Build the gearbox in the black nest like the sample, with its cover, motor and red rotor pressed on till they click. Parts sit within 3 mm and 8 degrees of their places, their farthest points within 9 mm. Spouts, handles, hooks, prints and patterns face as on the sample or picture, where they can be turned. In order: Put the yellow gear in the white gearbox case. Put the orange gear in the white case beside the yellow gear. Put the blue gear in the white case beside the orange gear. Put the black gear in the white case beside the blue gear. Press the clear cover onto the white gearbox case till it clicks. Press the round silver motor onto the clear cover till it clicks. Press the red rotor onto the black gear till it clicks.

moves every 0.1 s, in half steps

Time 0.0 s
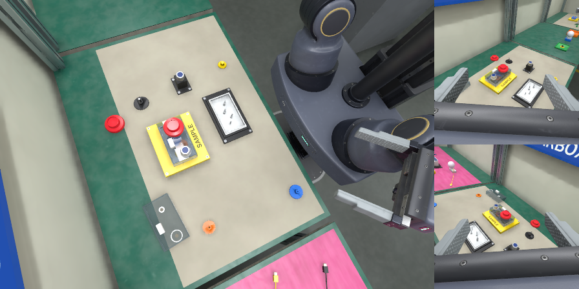C573 R515586381467528410407473525110e590528399 L560584266416527547549503587110e658531287

R500500500500500500460 L500500500500500500460
R501518498505502496460 L490514493499500497460
R503546495510506489460 L474536484497498492460
R503574490516510486500 L457558475494496486500
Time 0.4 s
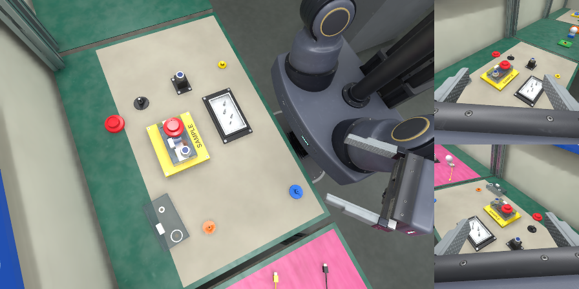C573 R516593381466534412407476527101e590528399 L556590264416531546549503587100e655529282

R506596489521512482460 L447572468493494483460
R506606489523514478460 L441580465494494481460
R505606491523514478460 L442580463492492480460
R506604492523512478466 L444578464491492482470
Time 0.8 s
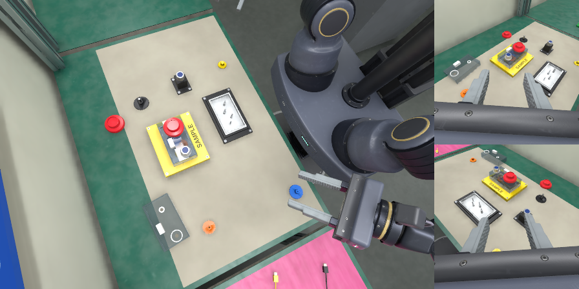C573 R517616378465553423407486533044e584527398 L544607256420545540545501589042e642527263

R508606493524514479500 L443580466491494482500
R508604493524514479500 L441580465492494480500
R508604493523514478500 L441580465492492480500
R505604494523514478500 L443578466491492482500
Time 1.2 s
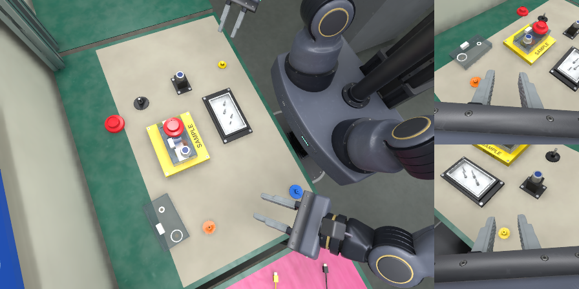C573 R518640377468571437409495541031e570527398 L530625249426558533541500591034e625530244

R507600495523512478500 L444578464491494482500
R508584497520510483500 L446576465491494482500
R508566497514508489500 L444580464491492482500
R504538500508504493500 L448578466491494482500
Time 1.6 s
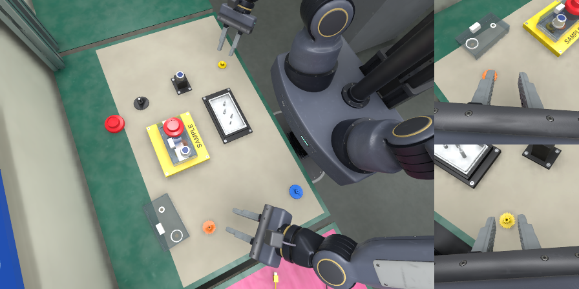C573 R519657376473581449412500547031e551532396 L518643241433570527537500593034e607538233

R503514499 L449578467492494480500
R502500501 L461566475494494486500
L473554484496496491500
L488530489497496494500
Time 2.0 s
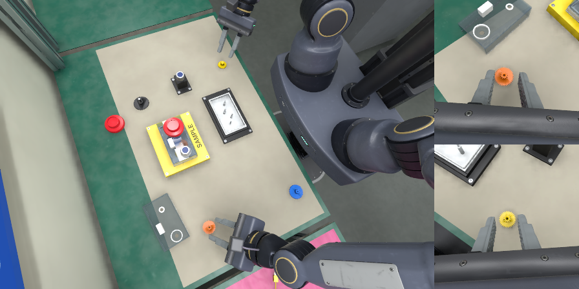C573 R519658376473582450412500547031e548533396 L510657236440577522534500594034e590547230

L496510495
hold
hold
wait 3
L504498500
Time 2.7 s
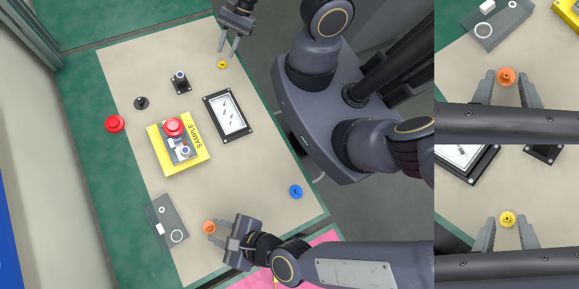C573 R519658376473582449412500547031e548533396 L509658236441578521533500594034e589547230

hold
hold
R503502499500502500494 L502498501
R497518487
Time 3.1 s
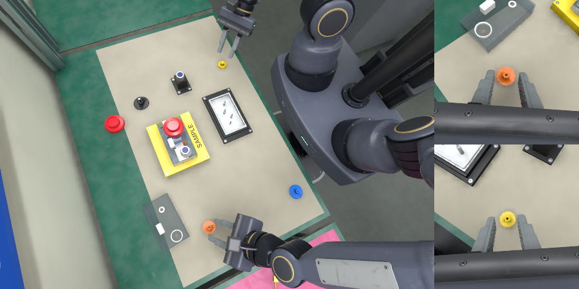C573 R519658375473582450412500548029e548533396 L510657236441578521533500594034e589547230

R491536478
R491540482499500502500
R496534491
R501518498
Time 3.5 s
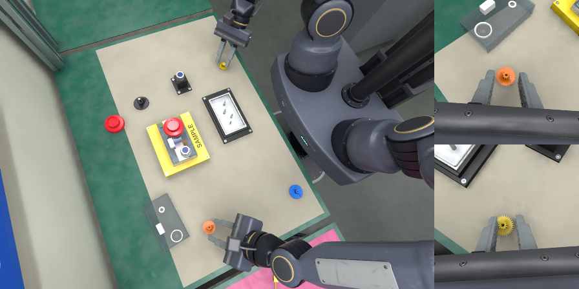C573 R518667372472582449412500548025e536540396 L509657236441578521533500594034e589547230

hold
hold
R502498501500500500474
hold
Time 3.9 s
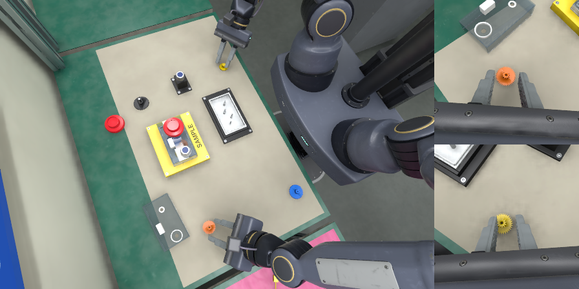C573 R518667372472582449412500548025e535541397 L510657236441578521533500594034e589547230

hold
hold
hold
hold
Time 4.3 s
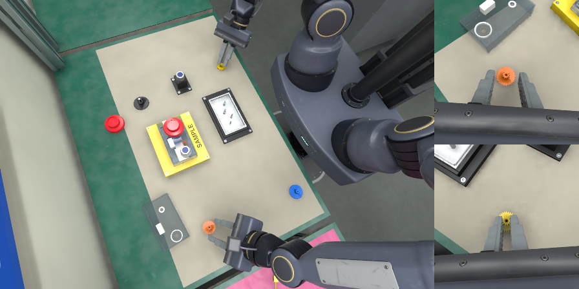C573 R518667372472582449412500548010e535541397 L510657236441578521533500594034e589547230

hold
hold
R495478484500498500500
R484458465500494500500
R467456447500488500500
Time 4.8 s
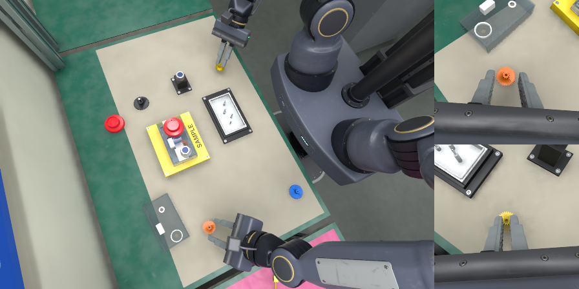C573 R515661367474582449411500545010e540537395 L510657236441578521533500594034e589547230

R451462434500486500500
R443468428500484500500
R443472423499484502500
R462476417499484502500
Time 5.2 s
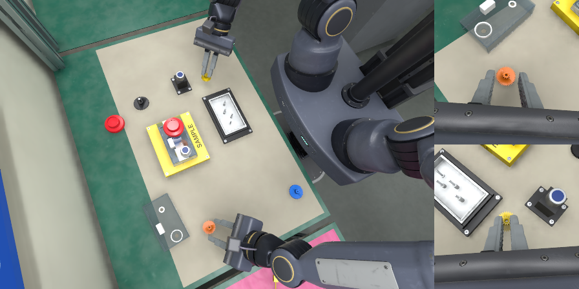C573 R503655350481582446406500534010e542534388 L509657236441578521533500594034e589547230

R486474409499484502500
R518478413500484500500
R547482418498484499500
R566486421498486499500
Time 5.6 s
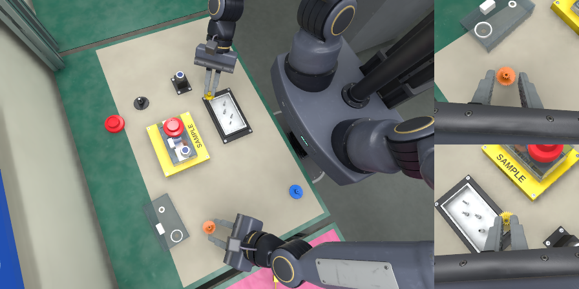C573 R508651331487582444402500522010e543532382 L510657236441578521533500594034e589547230

R573494425500488500500
R569506428499486502500e491502473
R563516431499486502500e472510463
R544528451500488500500e459518461
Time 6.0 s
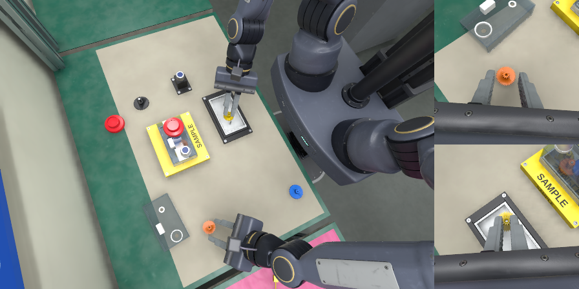C573 R522653316492582443401499512010e542532377 L510657236441578521533500594034e589547230

R522534475498492499500
R509524491498496499500
hold
hold
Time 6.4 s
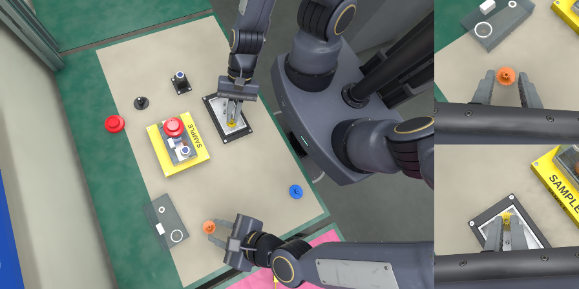C573 R524657314494582443400500509010e536535372 L510657236441578521533500594034e589547230

hold
R502502510502500501500
R502504517503500504500
R502502514
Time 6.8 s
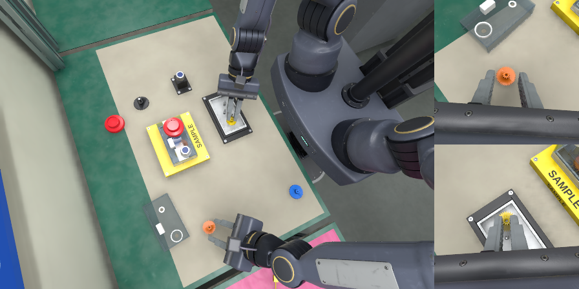C573 R524658316493582444400498509010e537535372 L510657236441578521533500594034e589547230

hold
hold
hold
R502502501
R503504499
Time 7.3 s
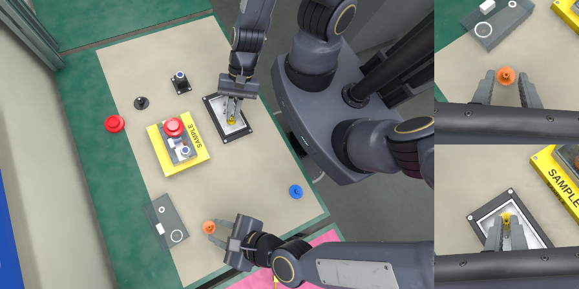C573 R524658316493582444400498509010e537535372 L510657236441578521533500594034e589547230

R503506499499500502500
R502510501
R502510501
R500510500
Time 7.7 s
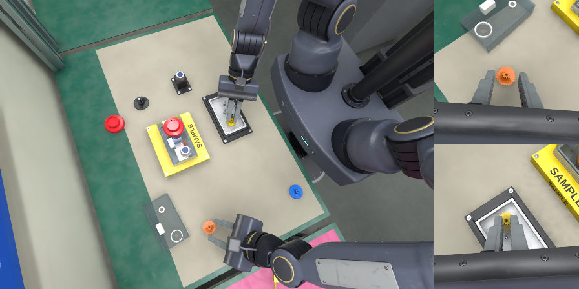C573 R524660316493582443400497509010e535536368 L510657236441578521533500594034e589547230

R501510503
R502510501
R502508501
R502510501
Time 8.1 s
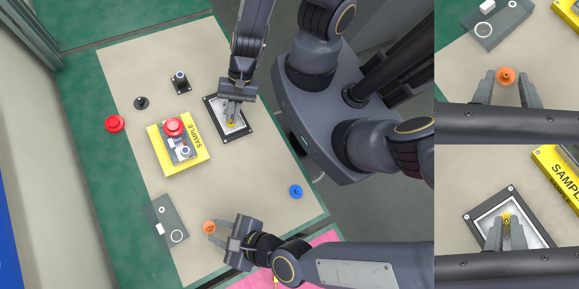C573 R524662316493582443400497509010e533537366 L510657236441578521533500594034e589547230

R502508501
hold
R502500501500500500510
R502500501500500500507
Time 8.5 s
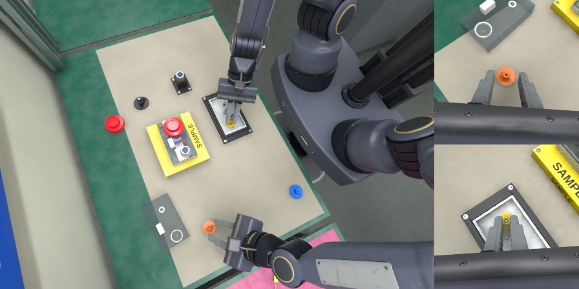C573 R524663316493582443400498509010e532538364 L510657236441578521533500594034e589547230

hold
hold
hold
hold
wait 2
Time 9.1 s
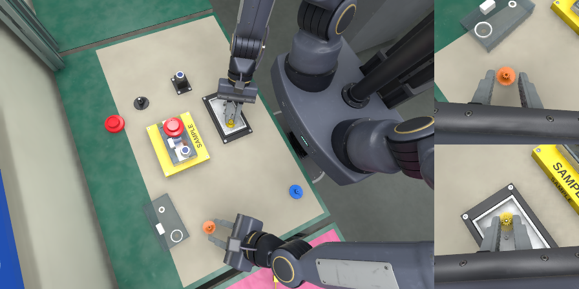C573 R524663316493582443400498509017e532538364 L510657236441578521533500594034e589547230

R502480501 L487518507500502500492
R498460504498502499515 L474538511
R479452518497510501500 L479542510501500503500
R458452533497520501500 L491536504
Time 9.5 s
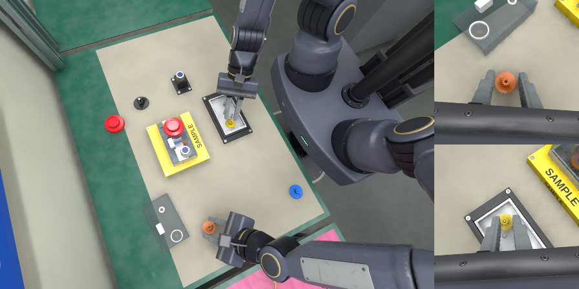C573 R522657317491582443401498513022e537534373 L506664238441578522534500594027e585553226

R442456542497528501500 L499520502499500502473
R430464552495532502500
R429472555495534502500 L501498503500500500500
R426476556495536502500
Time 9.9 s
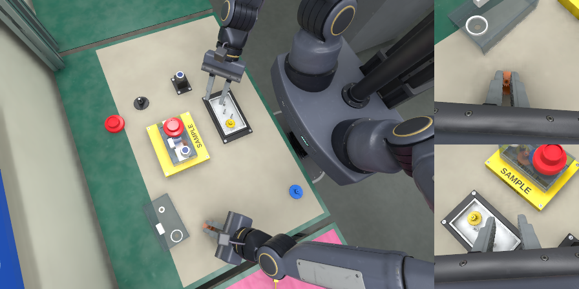C573 R507648328477580444406498535032e546531384 L505667238440577521534500594010e585557223

R425476558495536502500
R425478558495536502500
R425478558495536502500
R428480557494534503500
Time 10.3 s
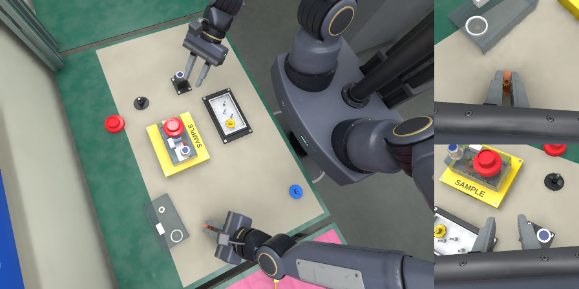C573 R491644340462577449419499559032e548531388 L505667238440577521534500594010e585557223

R424480560494536503500
R431486554496534503500
R446494544497526501500
R460502533497516501500
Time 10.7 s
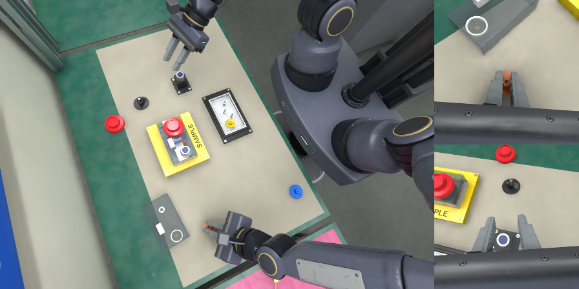C573 R476641352449575457436501577032e547532389 L505667238440577521534500594010e585557223

R479502518499508502500
hold
hold
hold
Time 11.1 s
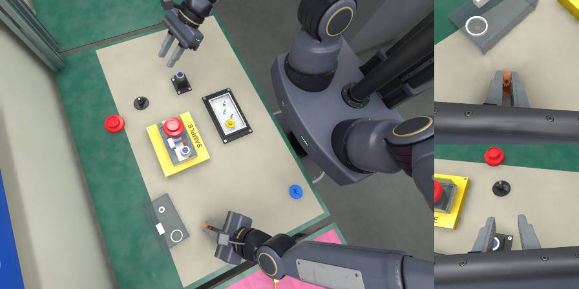C573 R473642354447574459439501579032e545532388 L505667238440577521534500594010e585557223

L504480518500504500500
L509462539500508500500
L517462567500514500500
L522472588500520500500
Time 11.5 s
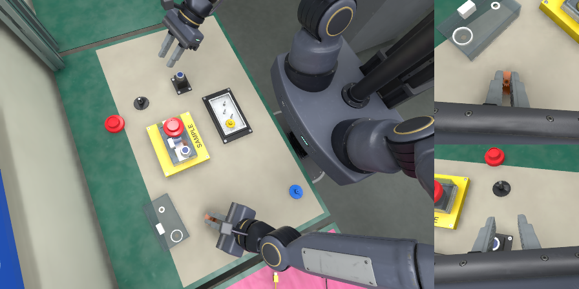C573 R473642354447574459439500579032e545532388 L507661246442577525539500592010e586551228

L522480597500522500500
L521486599500520500500
L523488600500520500500
L525490601500522500500
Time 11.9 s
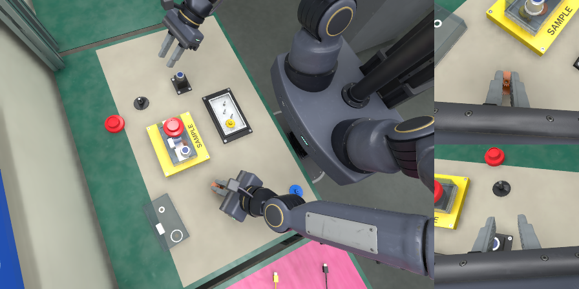C573 R473642354447574459439500579032e545532388 L511657268446577534554500584010e586548231

L524492598500522500500
L524492598500522500500
L524490601502522501500
L524492601502520501500
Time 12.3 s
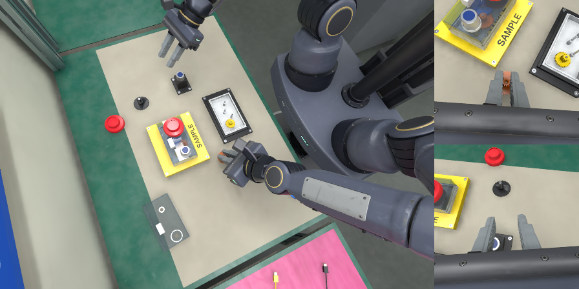C573 R473642354447574459439500579032e545532388 L516656290453577542567500574010e582549233

L524492598500520500500
L524494601501522498500
L525496599500522500500
L524500593500520500500
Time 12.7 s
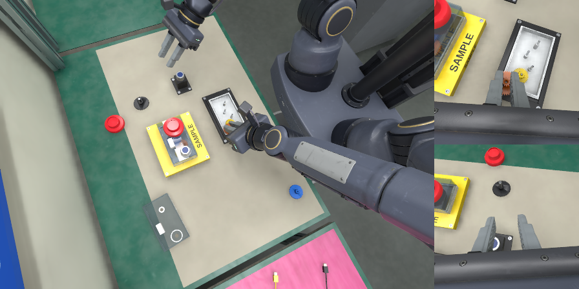C573 R473642354447574459439500579032e545532388 L521655312460578549578500563010e574551239

L518506570502514501500
L512510547502508501500
L506508523
L503502506500502500500
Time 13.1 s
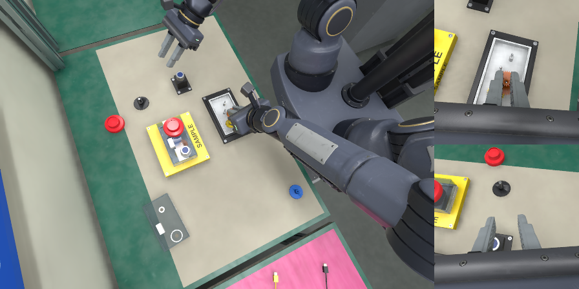C573 R473642354447574459439500579032e545532388 L524656323464577552582500557010e567557240

hold
hold
hold
L503502499
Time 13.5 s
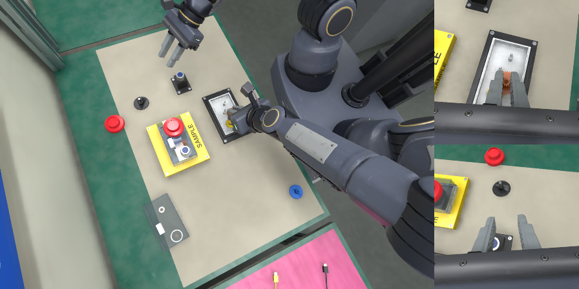C573 R473642354447574459439501579032e545532388 L524657323464577552583500556010e567556241

L502508501499500502500
L502510501
L503510499
L503508499
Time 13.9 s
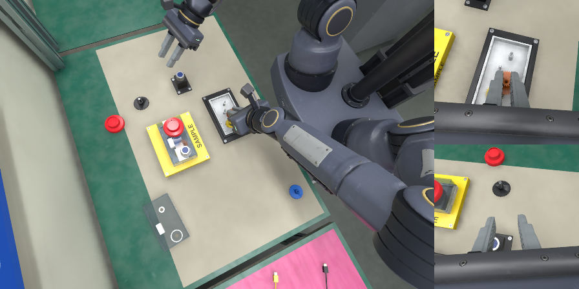C573 R473642354447574459439501579032e545532388 L524659323464577552583501556010e565560238

L503508499
L503510499
L503510499
L502508501
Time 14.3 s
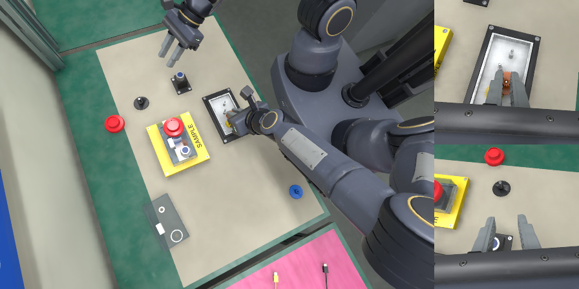C573 R473642354447574459439501579032e545532388 L524661323464577552583501556010e564564237

L502508501
L501506498
L501502498502500501510
L503500499502500501507
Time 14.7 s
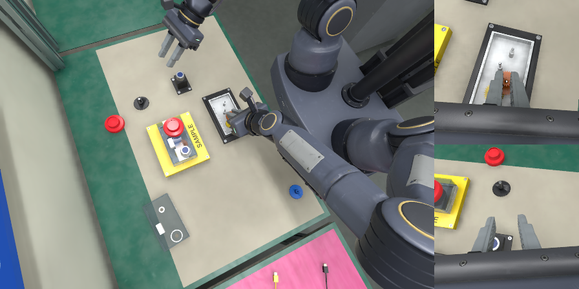C573 R473642354447574459439501579032e545532388 L524662323464577553583500556010e563566235

hold
hold
L502498501
hold
hold
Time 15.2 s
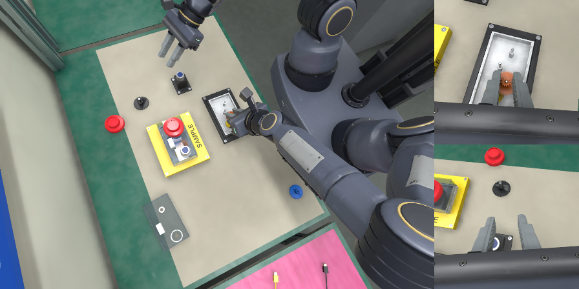C573 R473642354447574459439501579032e545532388 L524662323464577553583500556017e563566235

hold
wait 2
L503480499
L505460496500500500519
L508456471497500501500
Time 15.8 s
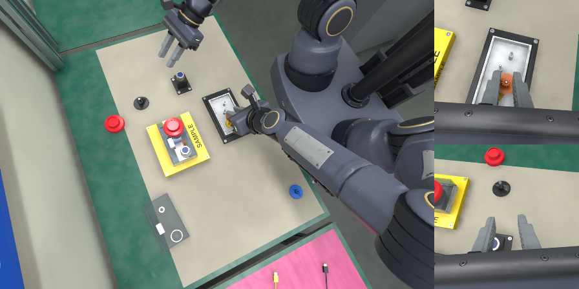C573 R473642354447574459439501579032e545532388 L524657322464577553583500556017e566560237

L510464442498500499500
L497476424498500499500e559410560
L481486416498500499500e543434561
L472492407e526462541
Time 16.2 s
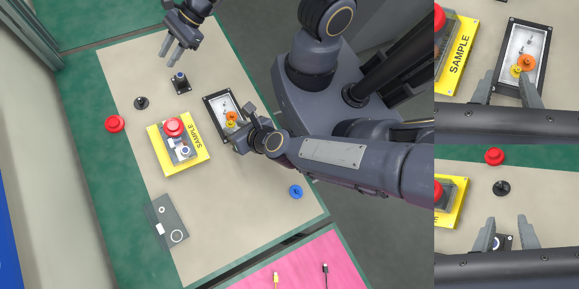C573 R473642354447574459439501579032e545532388 L522652305464578552583501556036e578542248

L472498402497500496500e512484515
L486500401e514492494
L511504404496500498500
L543502417
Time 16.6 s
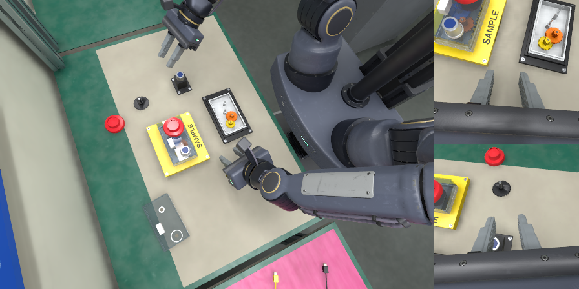C573 R473642354447574459439501579032e545532388 L521653284465579550583501556036e582540247

L571502433496498498500
L587502450
L593502465498500499500
L599502470
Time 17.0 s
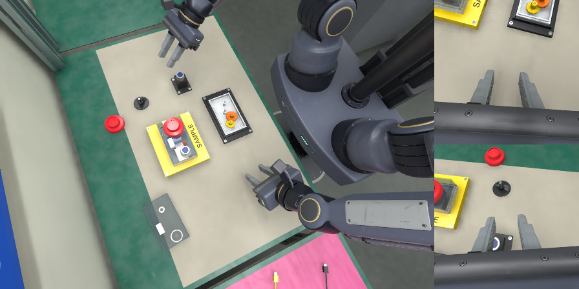C573 R473642354447574459439501579032e545532389 L540653273466580549582501557036e595537241

L599502475498502499500
L601504476497500496500
L597504474497500496500
L594506470
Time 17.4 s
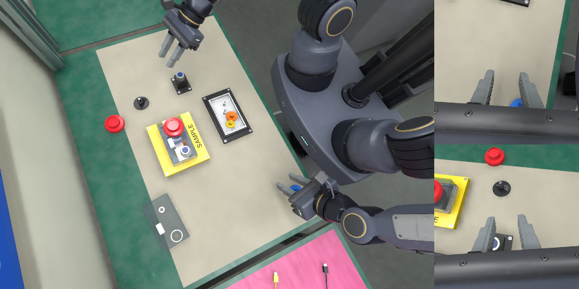C573 R473642354447574459439501579032e545532388 L562654267466581548582501557036e609533240

L590510466
L570514464
L544516471497500496500
L523512482
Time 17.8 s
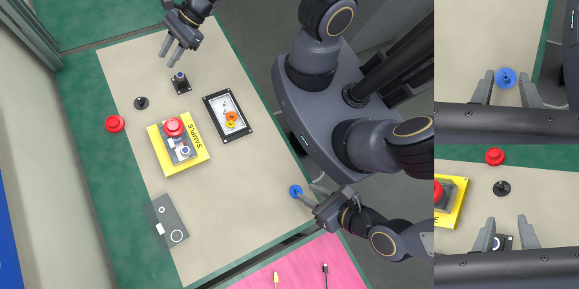C573 R473642354447574459439500579032e545532388 L575656260467582547582500557036e616533239

L507504495498502499500
hold
L502498501500500500500
L501502503500500500490
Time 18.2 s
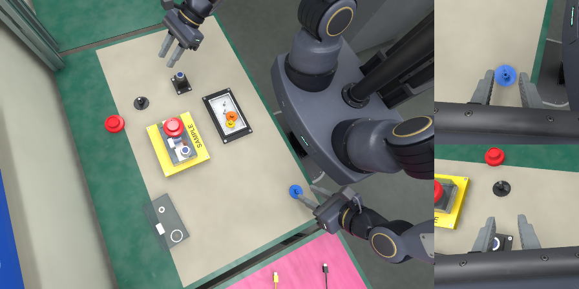C573 R473642354447574459439500579032e545532388 L575657260468582547583500556036e616533239

L494520511
L487542520
L489546517
L495540509502498501500
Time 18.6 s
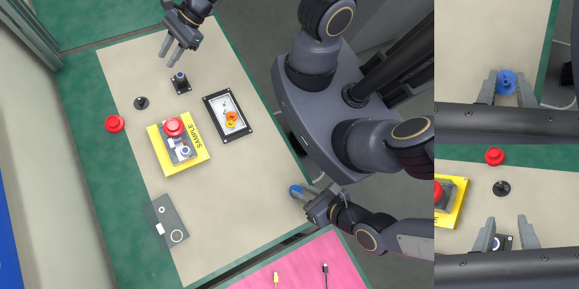C573 R473642354447574459439500579032e545532388 L573665263468582547583500556026e609539231

L501522503
L502506501500500500500
hold
L500498500500500500474
